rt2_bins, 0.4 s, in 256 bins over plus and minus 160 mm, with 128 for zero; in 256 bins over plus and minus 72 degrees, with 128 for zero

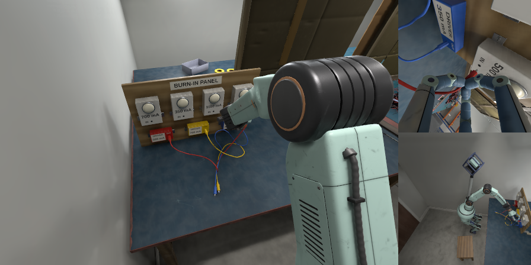R 625 -197 928, 62 -60 -51, 36 -35 86, 1, tips 0 -6 134, 5 5 130, -9 8 133. Base. Head -16 43. Camera 62 187 1408, 70 -20 -68, -28 -96 0

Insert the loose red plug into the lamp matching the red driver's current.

0 134 129 127 128 130 131 255 128 128 128 128 128 128 128 128 128 128 128 128 128 128
